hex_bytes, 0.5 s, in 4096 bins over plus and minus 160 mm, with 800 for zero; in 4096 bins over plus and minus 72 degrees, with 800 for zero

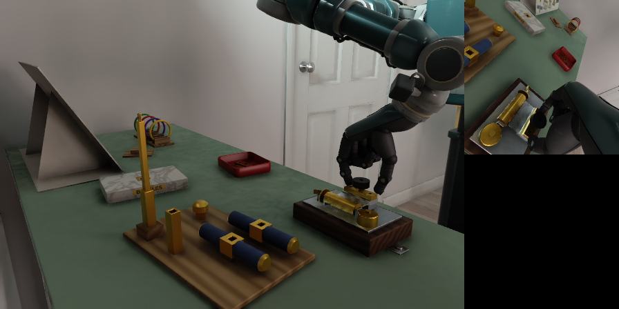R 215 227 574, 0 100 -1, -66 1 75, 23, tips 15 20 124, 15 73 125, 6 43 74, -10 40 66, -22 39 59. Base. Camera 1143, -1 29 96, 100 2 0

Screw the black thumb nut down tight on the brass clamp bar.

8128117FF7FE7F715CC19800800800800800800800800800800800800800800800800800800
